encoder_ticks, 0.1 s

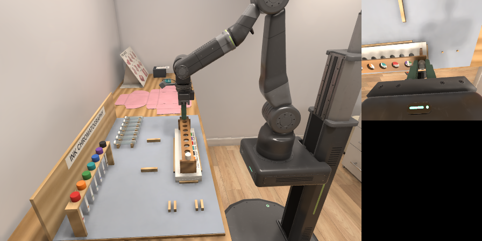R joints 4 21 100 0 59 -4, 447 -94 115, 0 0 -100, -1 -100 0, 18. Torso joints 426. Base. Camera 479 782 539, -2 -89 -46, -100 3 -3
2095,2287,3183,2045,2719,2007,18,426,0,0,2048

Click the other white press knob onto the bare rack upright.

2095,2291,3188,2045,2711,2007,29,426,0,0,2048
